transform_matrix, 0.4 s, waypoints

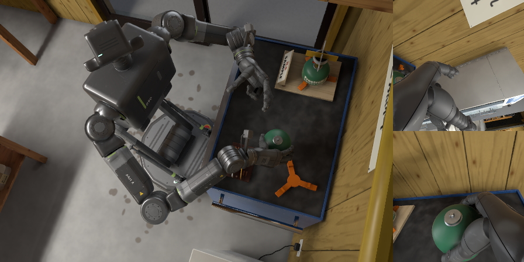R 545 60 120, -2 74 -67, 100 2 0, 94, tips 13 -11 123, 21 98 125, 3 99 125, -13 97 122, -27 91 109. L 421 66 388, 11 -98 17, -98 -8 19, 96, tips 15 12 123, 23 -106 124, 6 -106 125, -10 -40 67, -21 -39 60. Base. Camera 624 -323 1424, -26 21 -94, 86 50 -13
right matrix: -0.015 1.000 -0.020 0.545 0.671 0.025 0.741 0.060 0.741 -0.003 -0.672 0.120; gripper: 0.094; thumb: 0.013 -0.011 0.123; index: 0.021 0.098 0.125; middle: 0.003 0.099 0.125; ring: -0.013 0.097 0.122; little: -0.027 0.091 0.109
left matrix: 0.170 -0.979 0.112 0.421 0.192 -0.078 -0.978 0.066 0.967 0.188 0.174 0.388; gripper: 0.096; thumb: 0.015 0.012 0.123; index: 0.023 -0.106 0.124; middle: 0.006 -0.106 0.125; ring: -0.010 -0.040 0.067; little: -0.021 -0.039 0.060
base: 0.000 0.000 0.000

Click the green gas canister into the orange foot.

right matrix: -0.013 1.000 -0.015 0.628 0.672 0.020 0.740 0.007 0.740 0.000 -0.672 0.103; gripper: 0.079; thumb: 0.014 0.031 0.125; index: 0.020 0.073 0.126; middle: 0.004 0.084 0.125; ring: -0.011 0.088 0.123; little: -0.028 0.094 0.107
left matrix: 0.170 -0.979 0.112 0.421 0.190 -0.079 -0.979 0.066 0.967 0.188 0.172 0.388; ring: -0.010 -0.040 0.066; little: -0.021 -0.038 0.060
